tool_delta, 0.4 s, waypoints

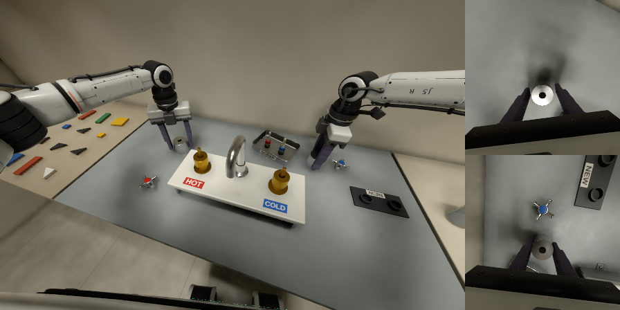R 298 415 371, 0 100 0, -26 0 -96, 49. L -204 415 451, 0 100 0, 97 0 23, 66. Base. Camera 446, 0 73 69, 100 0 0

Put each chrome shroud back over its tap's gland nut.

R500500496500500500487 L500500496500500500469 B500500500
